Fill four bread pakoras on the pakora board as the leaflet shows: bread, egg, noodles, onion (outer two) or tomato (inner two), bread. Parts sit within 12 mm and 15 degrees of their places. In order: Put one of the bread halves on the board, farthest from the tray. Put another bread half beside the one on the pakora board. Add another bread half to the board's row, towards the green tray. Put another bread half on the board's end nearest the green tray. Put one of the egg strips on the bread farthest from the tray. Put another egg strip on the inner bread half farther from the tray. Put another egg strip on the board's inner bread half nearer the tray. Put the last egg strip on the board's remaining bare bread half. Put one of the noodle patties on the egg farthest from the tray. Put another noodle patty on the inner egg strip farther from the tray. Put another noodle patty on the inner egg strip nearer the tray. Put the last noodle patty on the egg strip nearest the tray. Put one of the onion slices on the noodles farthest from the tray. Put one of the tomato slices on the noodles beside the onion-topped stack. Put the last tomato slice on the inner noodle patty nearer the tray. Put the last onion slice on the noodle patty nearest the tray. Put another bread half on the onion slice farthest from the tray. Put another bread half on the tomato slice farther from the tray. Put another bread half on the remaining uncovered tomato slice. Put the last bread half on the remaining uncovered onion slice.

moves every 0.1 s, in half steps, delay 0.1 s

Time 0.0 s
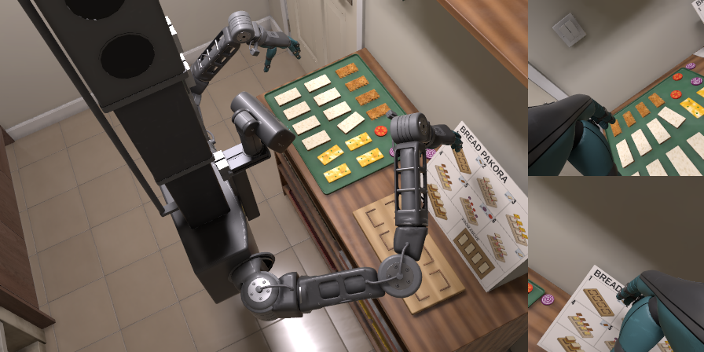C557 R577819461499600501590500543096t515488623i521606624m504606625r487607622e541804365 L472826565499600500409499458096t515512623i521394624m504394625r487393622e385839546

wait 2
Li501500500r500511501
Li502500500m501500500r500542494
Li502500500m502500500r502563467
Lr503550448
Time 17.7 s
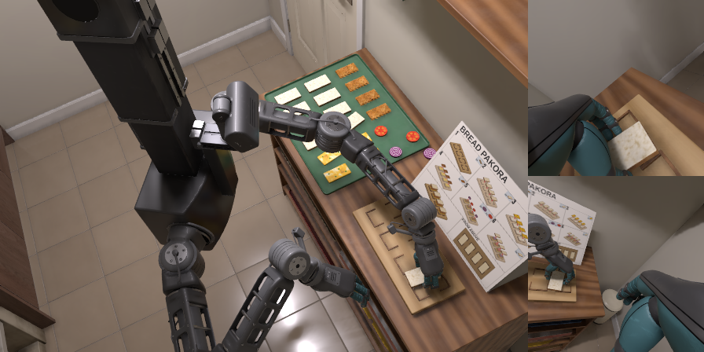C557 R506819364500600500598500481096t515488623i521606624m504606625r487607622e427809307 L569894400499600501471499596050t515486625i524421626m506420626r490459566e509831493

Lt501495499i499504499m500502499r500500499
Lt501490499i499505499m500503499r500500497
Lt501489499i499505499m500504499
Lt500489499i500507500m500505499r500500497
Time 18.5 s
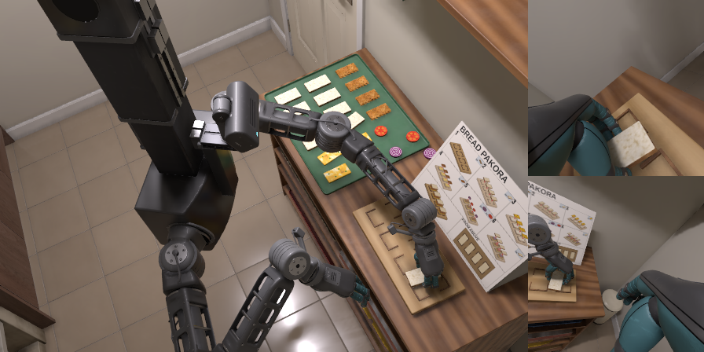C557 R506819364500600500598500481096t515488623i521606624m504606625r487607622e427809307 L569894400500600501471499596042t514482624i524425625m507424625r490459560e509831493

L506462487500494500500t501496500i499503500m500501500r500499498
L510466477500490500500t501497500i500502500
L514482469500486500500t500498500m499500500r500499501
L512500470500488500500t500499500i500501500r500500503
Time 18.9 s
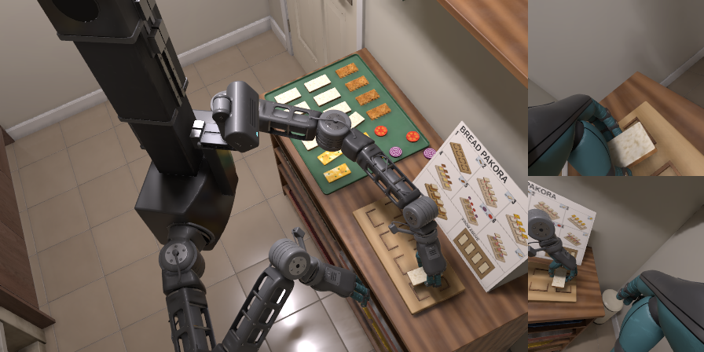C557 R506819364500600501598500481096t515488623i521606624m504606625r487607622e427809307 L570888398500600501467499594042t515482625i524425626m507425625r490458558e510828491

L509510479500492500500r500501503
L505510492t500499500m500499500r500501503
L502506499499498498500r500501503
Lt500499500
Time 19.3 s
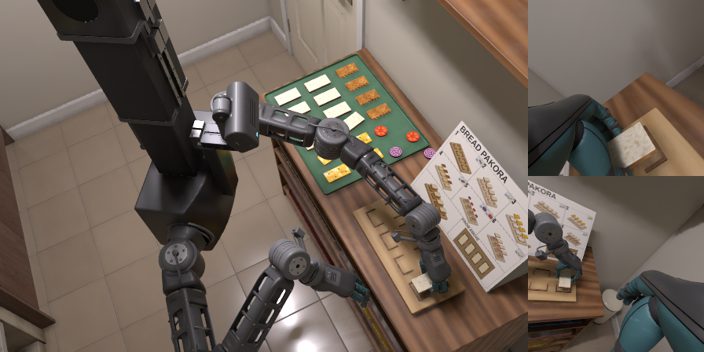C557 R506819364500600500598500481096t515488623i521606624m504606625r487607622e427809307 L572889393499600501461499592044t515483625i524425626m506424625r490459562e508828484

hold
Lr500500501
L502502499
L504508499t500499499r500500501
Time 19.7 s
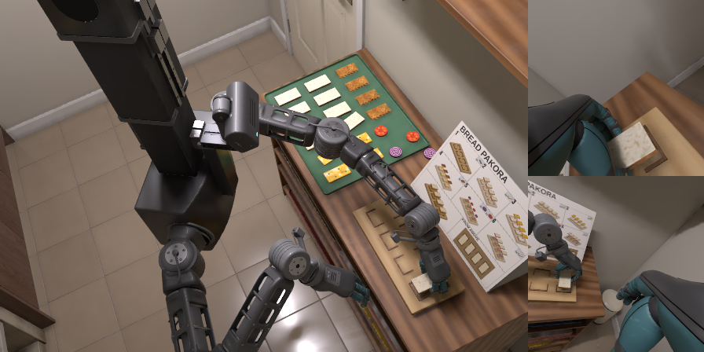C557 R506819364500600500598500481096t515488623i521606624m504606625r487607622e427809307 L572889393500600500461500592045t515484625i524425626m506423625r490460564e508828484

L503516497500498500500
L502522495500496500500i500501500
L505522496t501495500i500502500m500502500
L506522498500498500500t501492499i500504499m500503499r500500498
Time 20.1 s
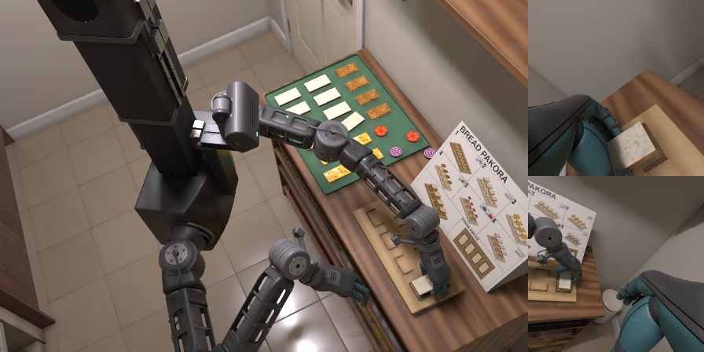C557 R506819364500600500598500481096t515488623i521606624m504606625r487607622e427809307 L573893393500600500460500591045t514484624i524425626m506423625r490460565e507829483

L502520499t501492499r500500497
L497516499t500500501i500498499m501500500r500500502
L498512501i499498500m501500501
Lt501498500
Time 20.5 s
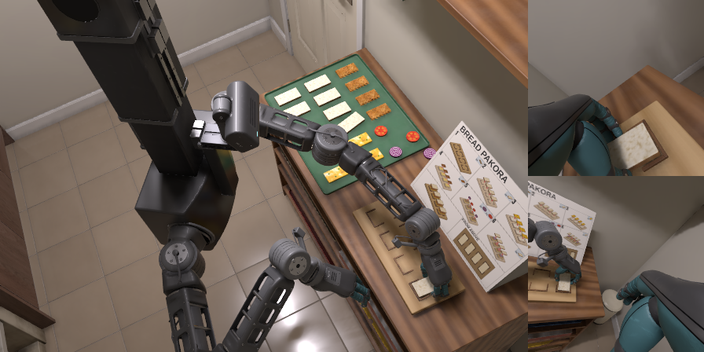C557 R506819364500600500598500481096t515488623i521606624m504606625r487607622e427809307 L574895393500600500459500591045t514484625i524424625m507424625r490460565e506831480

hold
Lt501497499
L498504501t501507500i500492500m499490500
L498500501t501508500m499488500
L498498501t501509500m499488500
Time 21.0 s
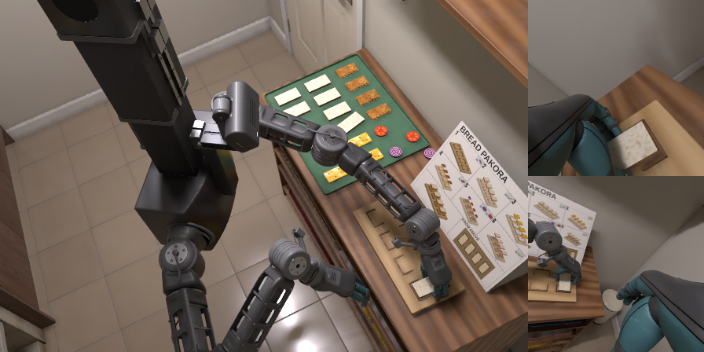C557 R506819364500600500598500481096t515488623i521606624m504606625r487607622e427809307 L574895393500600500459500591052t515486624i523419625m506419625r490460566e506831480

Lm500493500
L500490500t499501500m501500500
L500478500t499499500m500504500
L493466515m500504500e517478539
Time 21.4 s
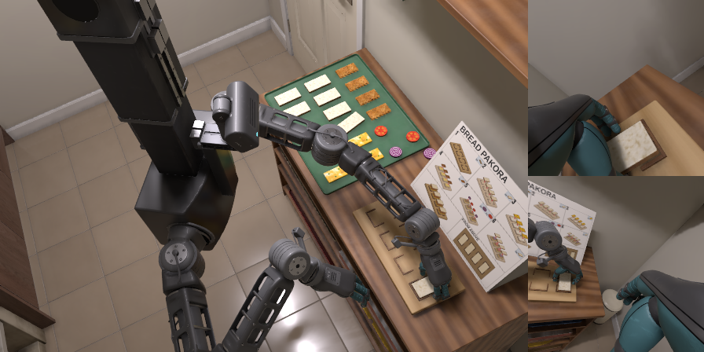C557 R506819364500600500598500481096t515488623i521606624m504606625r487607622e427809307 L573894393500600500459500591064t515493624i523416625m506411625r490460566e507830481

L477464541t500499500e526474586
L464468574t500501500i500498500e529472624
L448478594e519476642
L441484604e507478643
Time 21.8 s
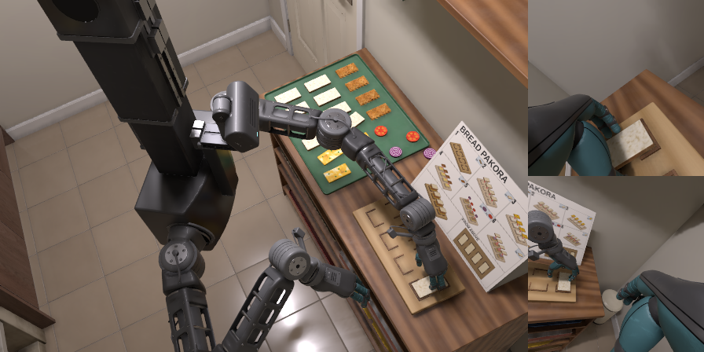C557 R506819364500600501598500481096t515488623i521606624m504606625r487607622e427809307 L568887402501600500459500591062t515492624i523415625m506415625r490460566e512825503

L439490604e495478634
L441492605
L441494605
L440494606
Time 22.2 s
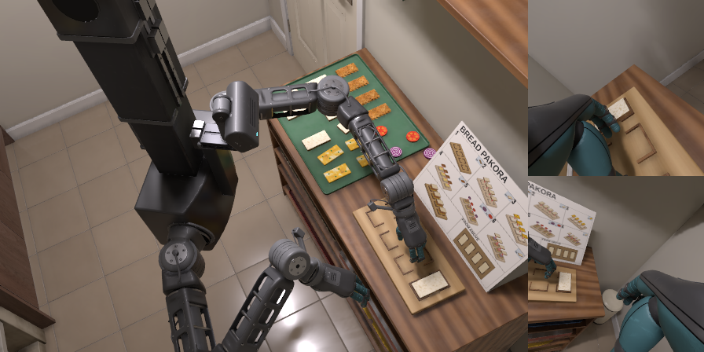C557 R506819364500600501598500481096t515488623i521606624m504606625r487607622e427809307 L558885421501600500459500591063t515493624i523414625m506415625r490460566e510822523

L440496606
L441496605e448490607
L443498605e442490601
L443500605e434490598
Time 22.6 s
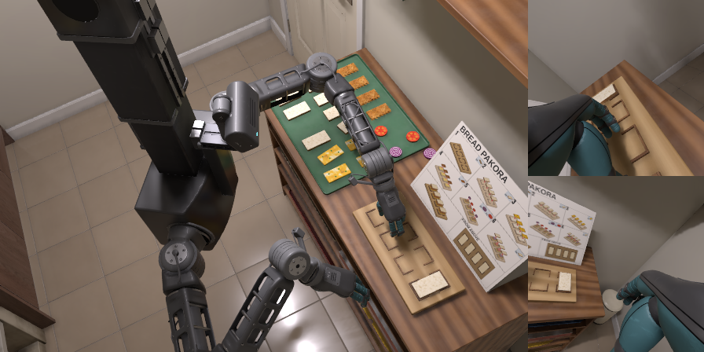C557 R506819364500600501598500481096t515488623i521606624m504606625r487607622e427809307 L546884442501600500459500591063t515493624i523414625m506415625r490460566e502820547

L441502605501500502500e428492591
L441500605
L441500605
L444502607501500502500
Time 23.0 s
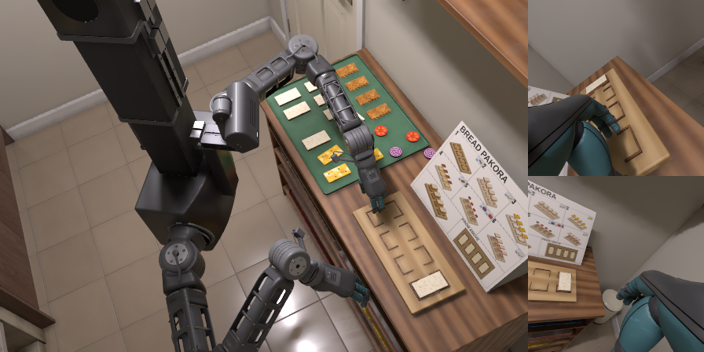C557 R506819364500600501598500481096t515488623i521606624m504606625r487607622e427810307 L534884463500600500459500591063t515493624i523414625m506415625r490460566e487818566

L443504605
L443504605
L441504605
L441506605
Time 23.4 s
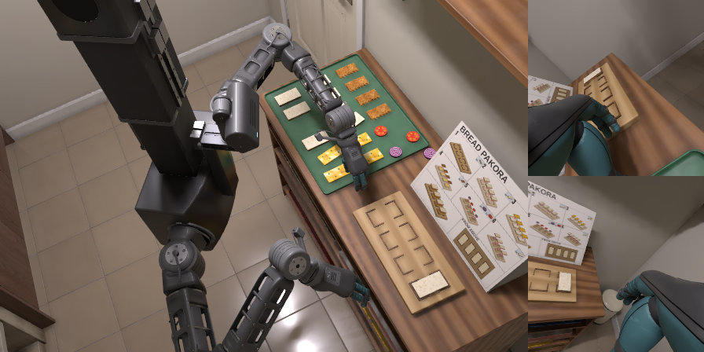C557 R506819364500600501598500481096t515488623i521606624m504606625r487607622e427810307 L522884485500600500459500591063t515493624i523414625m506415625r490460566e465817581

L443506605
L443508605501498502500
L443510603
L443514603e379488501
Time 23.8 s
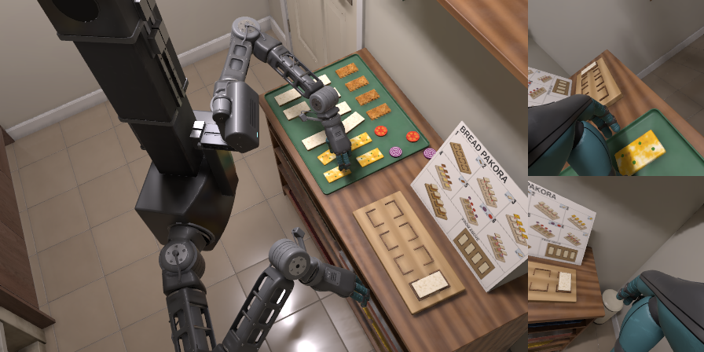C557 R506819364500600501598500481096t515488623i521606624m504606625r487607622e427810307 L509885509500600500458500591063t515493624i523414625m506415625r490460566e432813588

L444516602e384492492
L451518596e397494488
L455522583
L468524561
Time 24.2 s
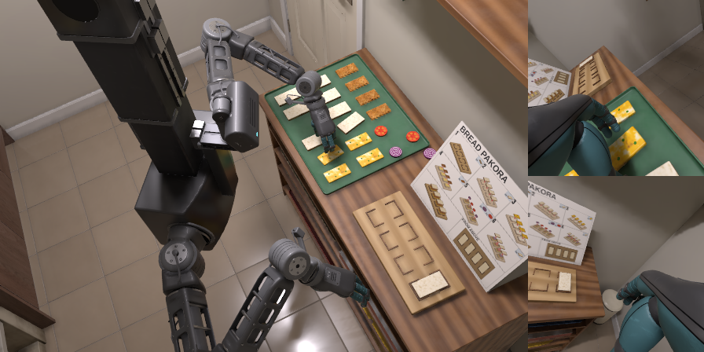C557 R506819364500600501598500481096t515488623i521606624m504606625r487607622e427809307 L499888527500600500458500591063t515493624i523414625m506415625r490460566e415812587

L483524534
L494520513
L500510504
hold
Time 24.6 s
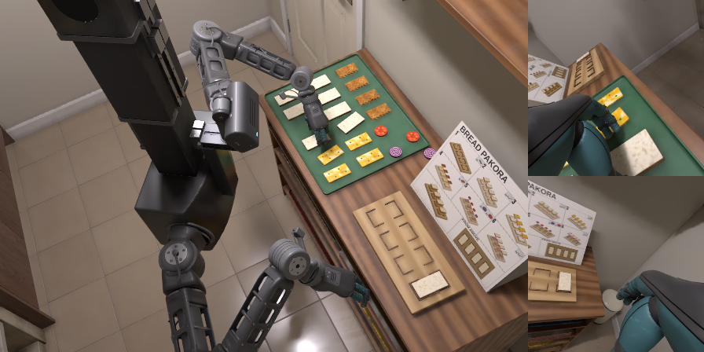C557 R506819364500600501598500481096t515488623i521606624m504606625r487607622e427809307 L494893535499600500458500591063t515493624i523414625m506415625r490460566e409812585

hold
hold
L501516497
L501530497501500497500t500495500i500506500m500505500
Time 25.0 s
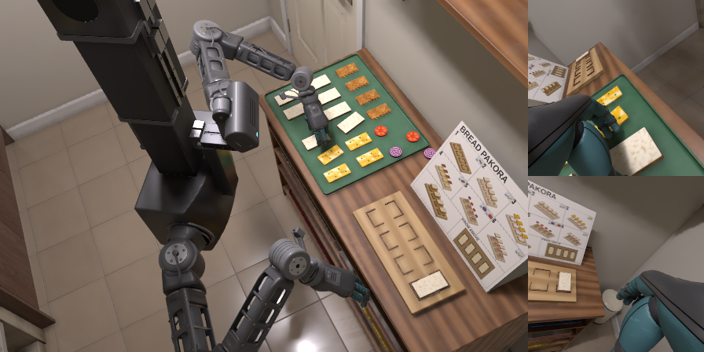C557 R506819364500600500598500481096t515488623i521606624m504606625r487607622e427809307 L494893536499600500458500591063t515493624i523414625m506415625r490460566e409812585

L499532498i500510500
L500522500t500495500i500505500m500505500
Lt500495500i500505500m500505500
L500504500t500496500m500505500
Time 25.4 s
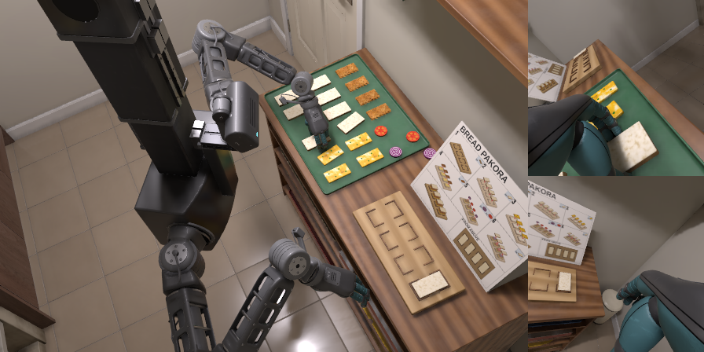C557 R506819364500600500598500481096t515488623i521606624m504606625r487607622e427809307 L494899535500600501458500591052t515488624i523422625m506420625r490460566e411812586

L500502500t500496500
Lt500499500i500501500m500501500
Lt500494500i500502500m500502500r500500499
Lt501489499i500504500m500504499r500500497
Lt501488499i500505500m500505499
L500494500t501487498i500507499m500506498r500500497
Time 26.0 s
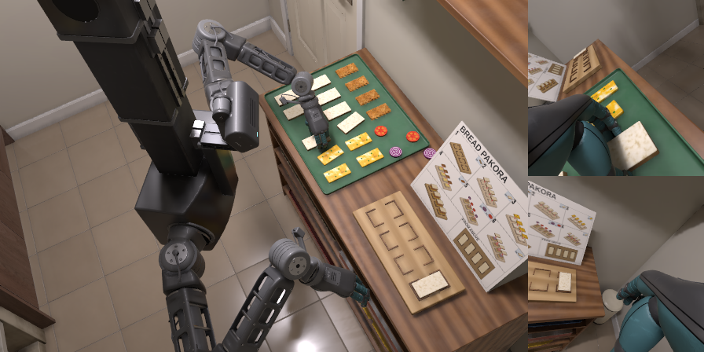C557 R506819364500600501598500481096t515488623i521606624m504606625r487607622e427809307 L495899536500600501458499591046t515484624i524424626m506424625r490460564e411812586

L499482498i499508499m500507499r500500497
L506470487t500491499i499506499m500506499
L519462465t500494499i500504499m500504499r500500497
L535462440t500496500m500502500e547504510
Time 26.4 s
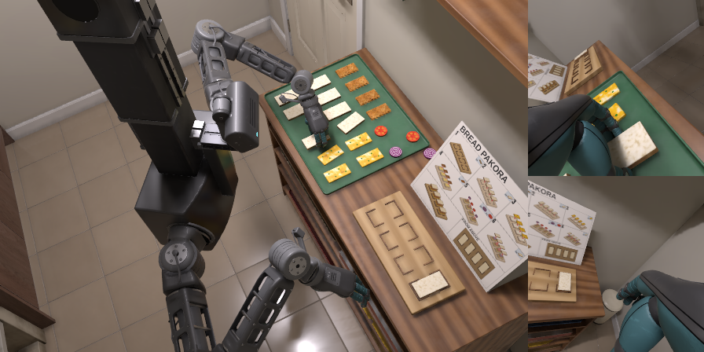C557 R506819364500600501598500481096t515488623i521606624m504606625r487607622e427809307 L495896535500600501458500591042t515482624i523425625m506425625r490460561e411812586

L548468418t500497500i500502500r500499498e573512513
L555476407t500498500i500501500m500501500r500499500
L555482402t500498500r500500502
L555484402t500499500i500501500m500500499r500500503
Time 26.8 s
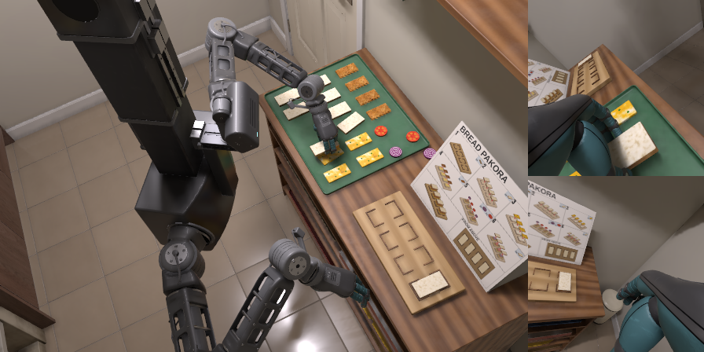C557 R506819364500600500598500481096t515488623i521606624m504606625r487607622e427810307 L505889517500600501458499591043t515483624i524426625m506426625r490459559e430814588

L555488402498500501500r500500503
L555490402t500499500r500500503
L557490402i500501500m500500501
L557494402499502498500e621508463
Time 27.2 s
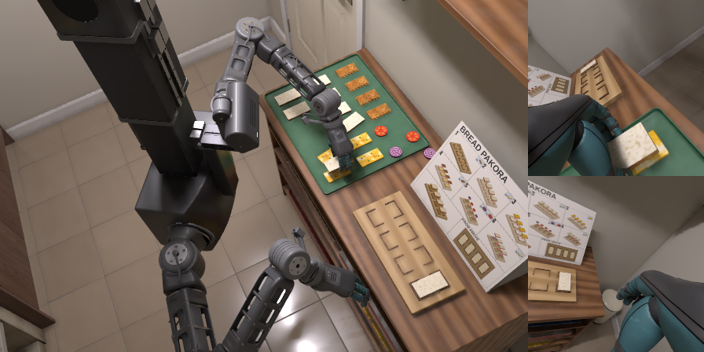C557 R506819364500600500598500481096t515488623i521606624m504606625r487607622e427810307 L515887500500600500458499591044t515484625i524425625m506425625r490459562e448816587

L557494402m500501500
L555494402
L555498402500500500500r500501501
L555498402
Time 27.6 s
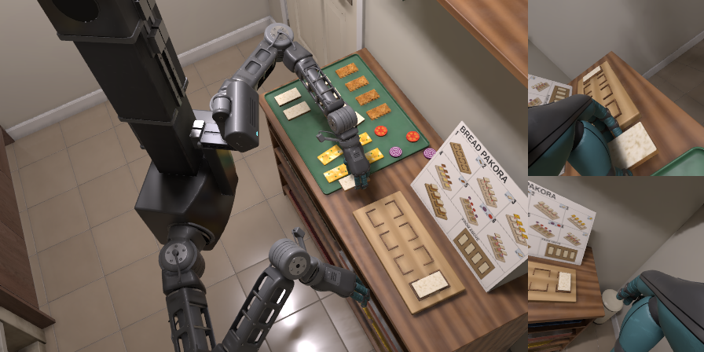C557 R506819364500600500598500481096t515488623i521606624m504606625r487607622e427809307 L528885477500600500459500591044t515484625i524425625m506425625r490459564e477818574

L558498403t500499500i500501500
L555498402e583500420
L557500402
L557502402499502498500t501498500
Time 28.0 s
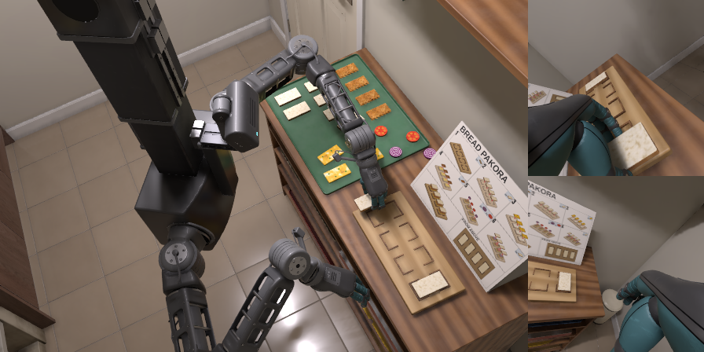C557 R506819364500600500598500481096t515488623i521606624m504606625r487607622e427809307 L539885457500600501459499591045t515485625i524425626m506425625r490460564e495819557

L558504403
L555504402
L555506402
L556508404e538508398
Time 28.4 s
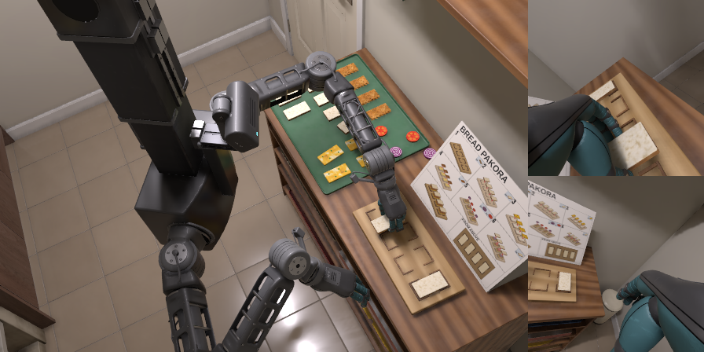C557 R506819364500600500598500481096t515488623i521606624m504606625r487607622e427809307 L549886440500600501460499592045t516485625i524425626m506425625r490460564e504821543

L555510407e531510396
L550512417e525510401
L542516429r500499499
L530514450
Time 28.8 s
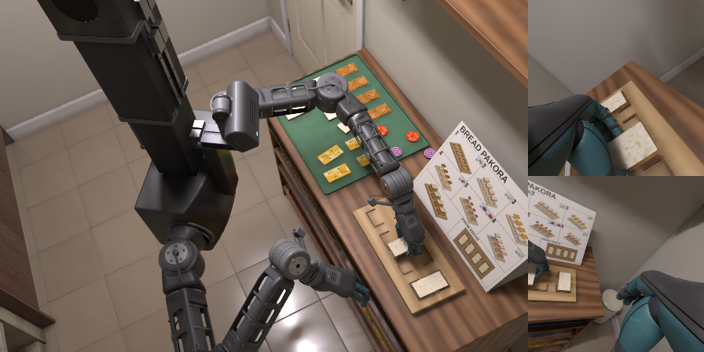C557 R506819364500600500598500481096t515488623i521606624m504606625r487607622e427809307 L560888421499600501460499592045t516485625i524425626m506425625r490460564e511823521

L518516470
L510514488
hold
hold
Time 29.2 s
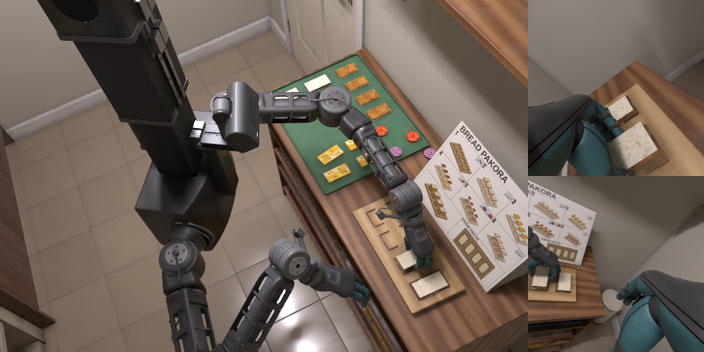C557 R506819364500600500598500481096t515488623i521606624m504606625r487607622e427809307 L565891413500600500460500592045t516485625i524425626m506425625r490459564e511826512

L500500500
hold
L500502500
L500508500500502500500
L503516501
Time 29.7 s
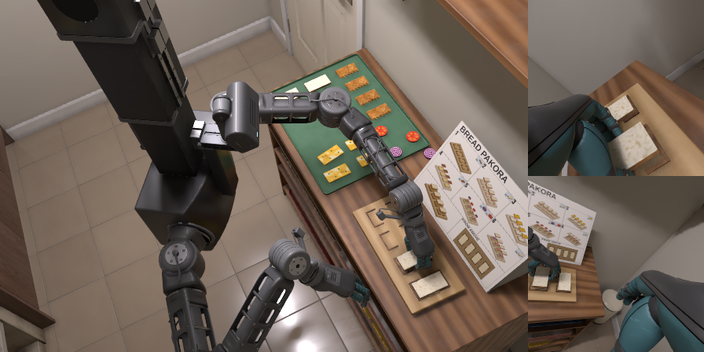C557 R506819364500600500598500481096t515488623i521606624m504606625r487607622e427809307 L565892413500600500460500592045t516485625i524425626m506425625r490459564e511826512

L502520499500502500500t499497500
L500520500
L500512500
hold
